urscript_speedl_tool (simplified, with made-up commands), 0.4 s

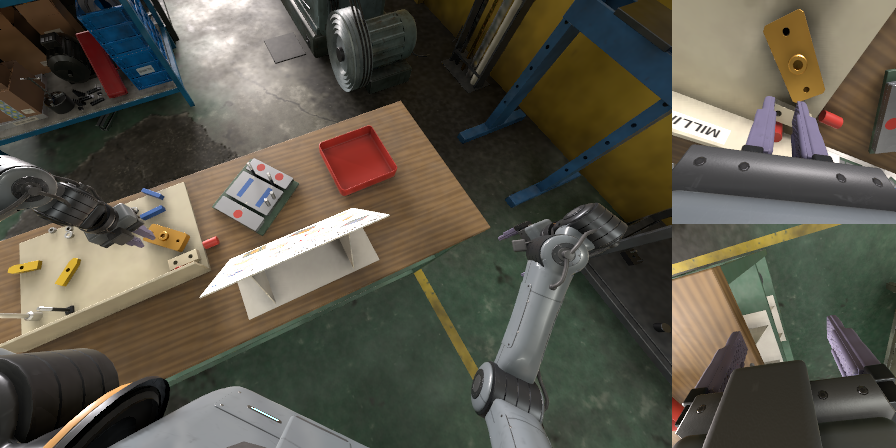R 475 650 168, 0 100 0, 36 0 -93, 94. L -516 649 211, 0 100 0, 76 0 65, 22. Base. Camera 776, 0 93 36, 100 0 0

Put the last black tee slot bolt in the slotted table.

right: speedl(in_tool([0.000, 0.000, 0.000, 0.00, 0.00, 0.00]), a=5)
right: rq_move(0)
left: speedl(in_tool([0.016, -0.232, -0.005, 0.01, 0.01, 0.24]), a=5)
left: rq_move(195)
set_base([0.000, 0.000, 0.000])
